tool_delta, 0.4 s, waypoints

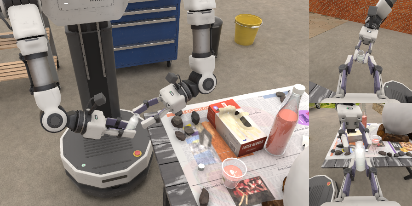R -77 606 597, 88 42 21, 24 -1 -97, 24. L -37 571 614, -85 28 -44, -49 -10 87, 42. Camera 803, 0 64 77, 100 0 0

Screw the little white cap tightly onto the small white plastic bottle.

R501500501500500500493 L454468440494462513500
